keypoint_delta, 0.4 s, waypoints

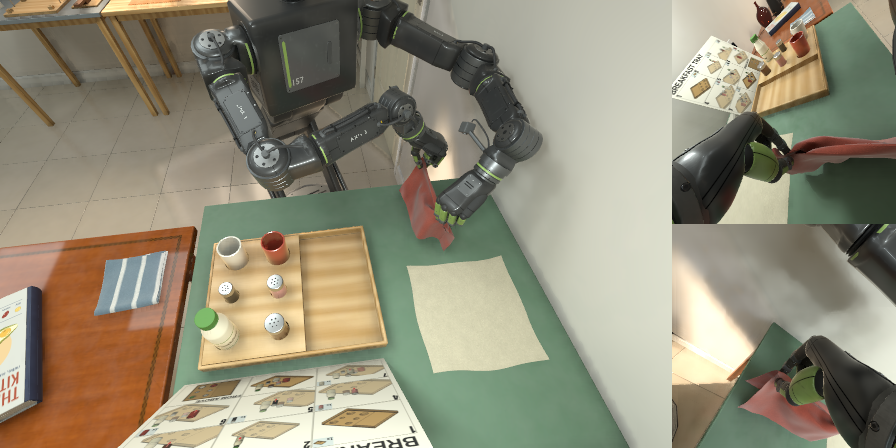R 219 589 608, -1 100 0, 99 1 11, 0, tips 16 41 123, 16 55 124, 7 45 63, -10 43 56, -22 42 51. L 239 589 426, 0 100 0, 85 0 52, 0, tips 15 -37 123, 17 -52 124, 6 -45 62, -10 -43 56, -22 -42 51. Base. Camera 1465, -2 82 58, 100 3 0

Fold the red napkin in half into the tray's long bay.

R474461497499501500499501500t501510497i502490496m500500500r500500501l500500500 L473463496499499501499499501t502487496i502511496m500500501r500500500l500500500
